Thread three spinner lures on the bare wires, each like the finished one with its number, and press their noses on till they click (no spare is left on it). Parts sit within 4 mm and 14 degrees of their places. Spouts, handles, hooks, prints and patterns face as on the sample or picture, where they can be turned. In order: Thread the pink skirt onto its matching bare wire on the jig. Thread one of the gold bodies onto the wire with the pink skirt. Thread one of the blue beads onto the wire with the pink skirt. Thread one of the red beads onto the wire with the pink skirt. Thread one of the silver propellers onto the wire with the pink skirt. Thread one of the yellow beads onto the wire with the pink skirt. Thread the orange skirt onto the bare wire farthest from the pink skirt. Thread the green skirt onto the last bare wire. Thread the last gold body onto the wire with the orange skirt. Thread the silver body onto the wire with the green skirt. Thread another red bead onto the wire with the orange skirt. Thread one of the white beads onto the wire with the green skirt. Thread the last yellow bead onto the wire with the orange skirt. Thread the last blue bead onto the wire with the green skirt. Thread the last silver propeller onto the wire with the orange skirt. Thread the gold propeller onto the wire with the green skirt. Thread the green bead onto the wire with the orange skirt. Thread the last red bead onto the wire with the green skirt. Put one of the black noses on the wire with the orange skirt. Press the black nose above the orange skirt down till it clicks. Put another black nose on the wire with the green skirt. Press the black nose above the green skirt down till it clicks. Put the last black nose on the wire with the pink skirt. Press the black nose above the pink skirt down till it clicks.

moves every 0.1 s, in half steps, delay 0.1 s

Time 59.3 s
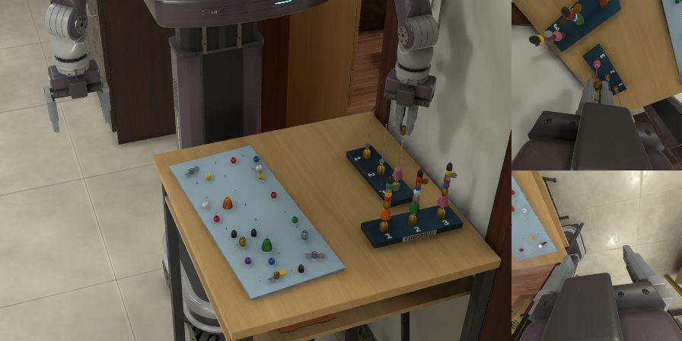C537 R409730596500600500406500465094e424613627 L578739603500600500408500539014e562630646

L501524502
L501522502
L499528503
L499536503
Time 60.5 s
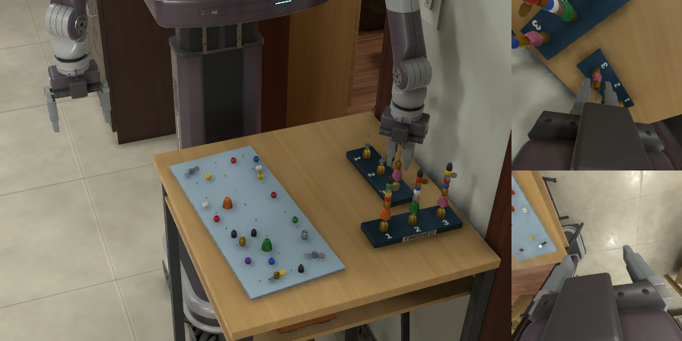C537 R409730596500600500406500465094e424613627 L578762604500600501408500539027e564648640

hold
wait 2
L501482502
L501462502
L501432502
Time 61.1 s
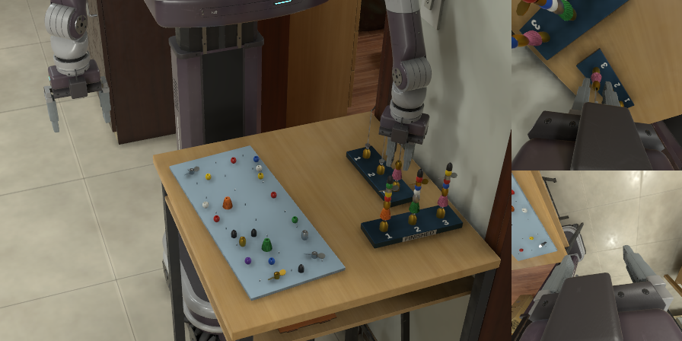C537 R409730596500600500406500465094e424613627 L578761604500600501408500539027e564647640

L499410503
L495400503
L484408508500500500500
Re503500501 L461438515e473438514
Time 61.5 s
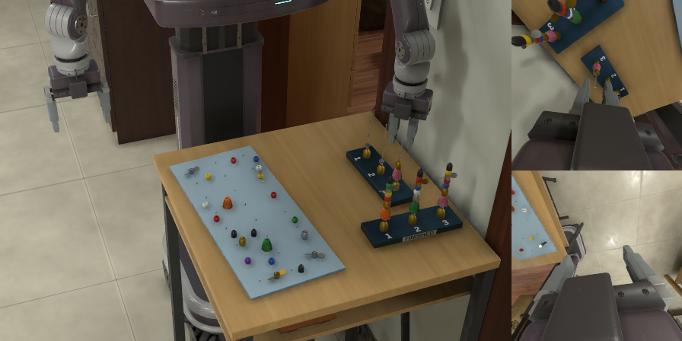C537 R409730596500600500406500465094e424613627 L578745604500600500408500539027e562634644

L438472524500502500500
L420506532501504502500
L409528537501504502500
L405536539501504502500
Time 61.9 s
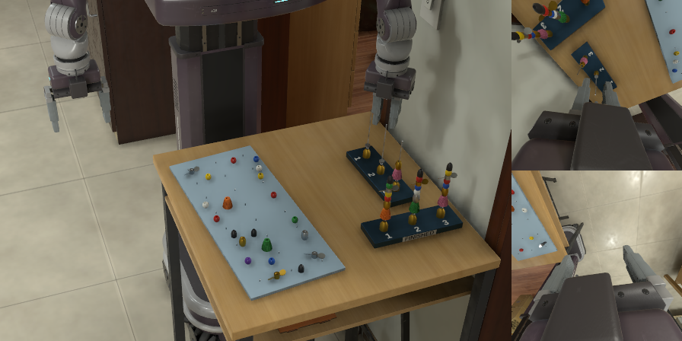C537 R409730596500600500406500465094e424613627 L566738608500600500408500540027e555624646

L405538539500504500497
L405538539500506500500
L405538539499506503500
L405538539499506503500
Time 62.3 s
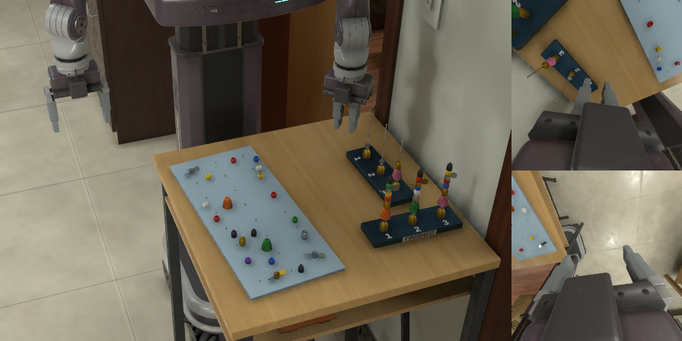C537 R409730596500600500406500465094e424613627 L543747617501600500410501544024e539627644

L405540539
L405540539501504502500
L407538538501506502500
L405538539498506501500
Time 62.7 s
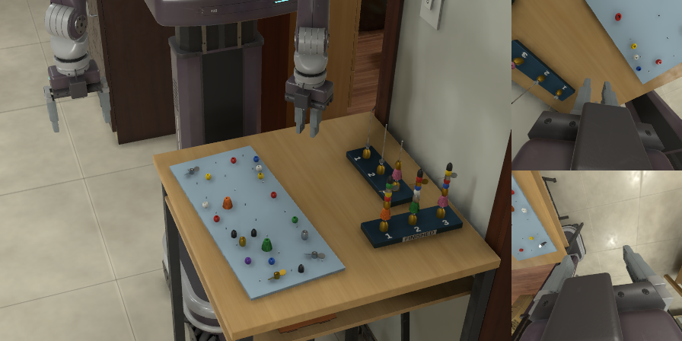C537 R409730596500600500406500465094e424613627 L526754623500600500411500546024e528631643

L407540538498506501500
L412548535
L424554532501502502500
L451548523
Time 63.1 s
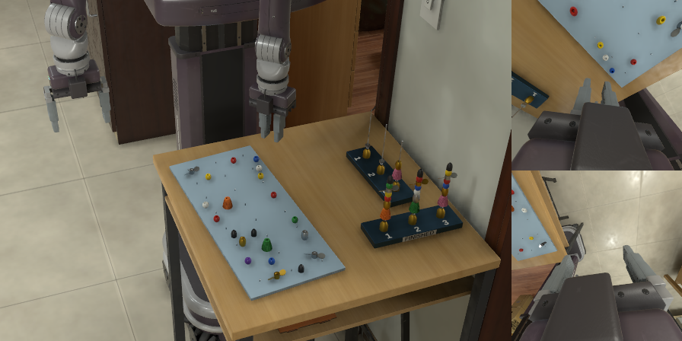C537 R409730596500600500406500465094e424613627 L507763631501600500413501549024e512638644

L475538513
L491520505
hold
L501500502
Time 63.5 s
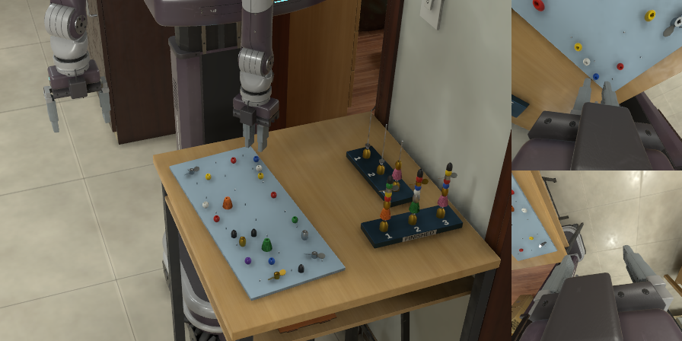C537 R409730596500600500406500465094e424613627 L500771633500600501413500550024e505646644

hold
L501500502
L500508500
L502518499
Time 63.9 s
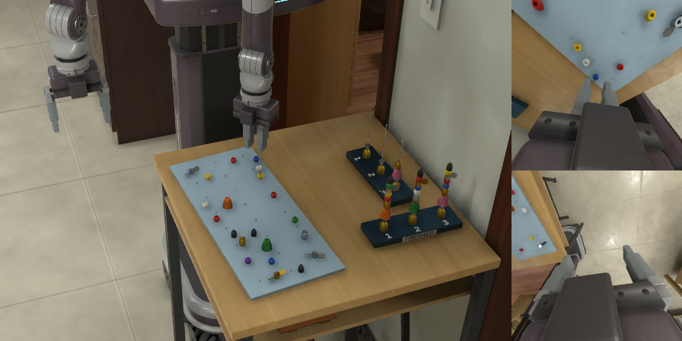C537 R409730596500600500406500465094e424613627 L499772633500600500413500550024e505647644

L503530501
L503534501498500501500
L501528502
L501518502
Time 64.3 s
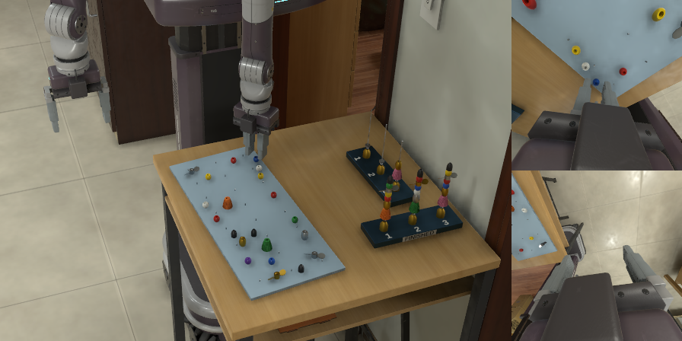C537 R409730596500600500406500465094e424613627 L500777633500600500413500550024e505652643

hold
L502502504
hold
L502498504500500500486
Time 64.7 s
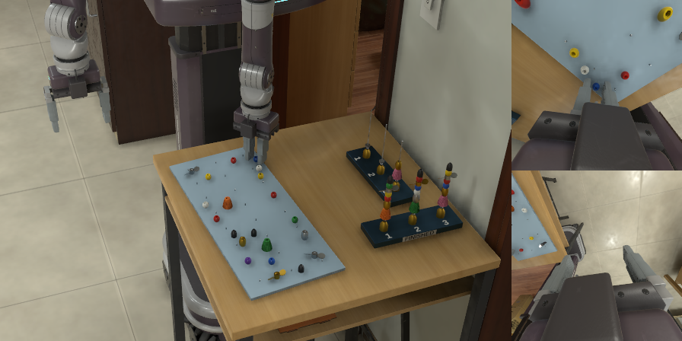C537 R409730596500600500406500465094e424613627 L500780633500600500413500550024e505655643

L501498502
hold
hold
L501498502500500500496
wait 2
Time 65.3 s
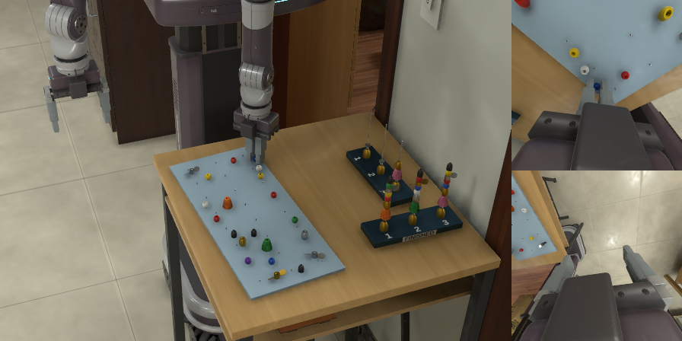C537 R409730596500600500406500465094e424613627 L500780633500600500413500550013e505655643

L504484503
L509466500
L527444491
L548434485500502500500
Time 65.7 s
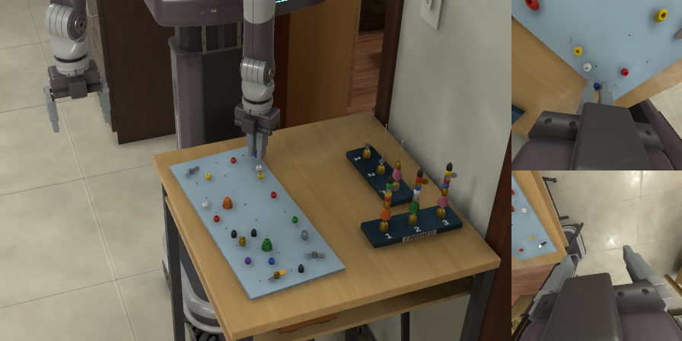C537 R409730596500600500406500465094e424613627 L501775633500600500413500550013e505651643

L571438476500504500500
L586450470500508500500
L595458466502510499500
L596462465502510499500
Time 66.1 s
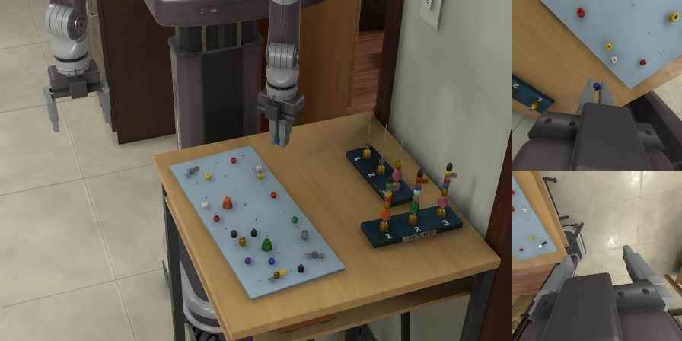C537 R409730596500600500406500465094e424613627 L518763626499600500416500554013e522638641

L597464466500510500500
L597464466499512498500
L597462466499512498500
L597462466499512498500
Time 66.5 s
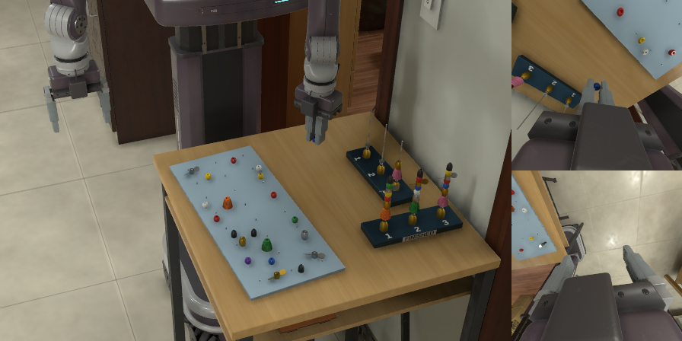C537 R409730596500600500406500465094e424613627 L536756619499600500420499560013e534634641

L596462465499510498500
L597462466501510497500
L598462464499512498500
L599464466500512500500
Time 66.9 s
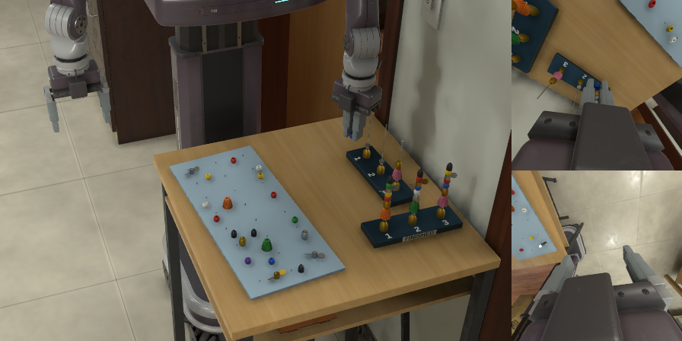C537 R409730596500600500406500465094e424613627 L555748612500600500425500566013e548630643

L596464467500508500500
L590466470499506498500
L569474476
L545482486
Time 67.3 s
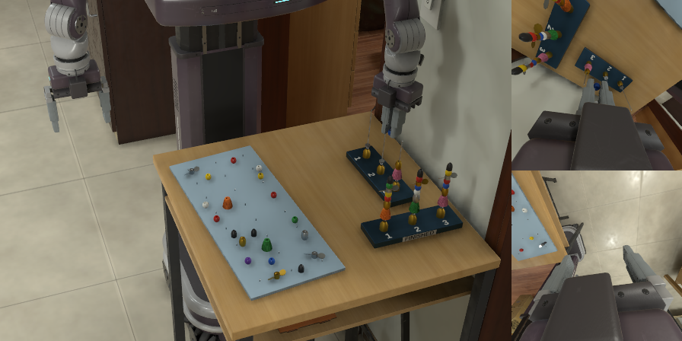C537 R410730596500600500406500465094e424613627 L574741605499600500429500571013e559629645

L521490494
hold
hold
hold
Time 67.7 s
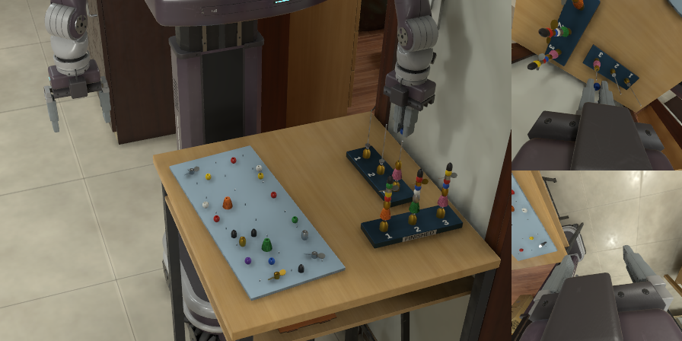C537 R409730596500600500406500465094e424613627 L578740603500600500429500571013e562630645

hold
L501512502
L501522502
L502526504
L500522504
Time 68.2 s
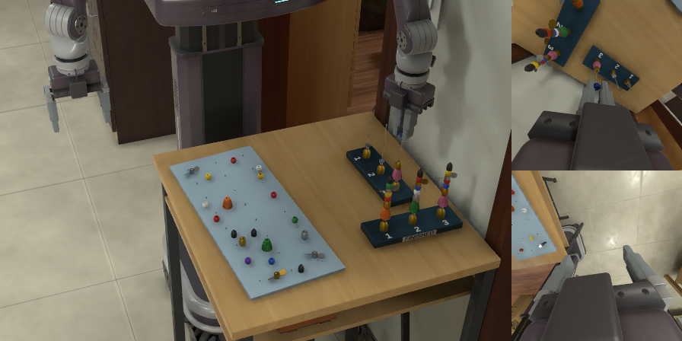C537 R409730596500600500406500465094e424613627 L578742603500600500429500571013e562632644

L500530504
L499538503
L499546503
L499550503
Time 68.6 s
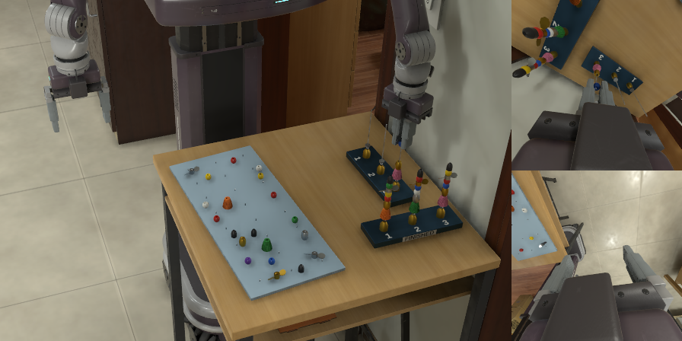C537 R409730596500600500406500465094e424613627 L578749603500600500429500571013e563637642

L499542503
L500528504500502500513
L500514504
L501504502500500500500
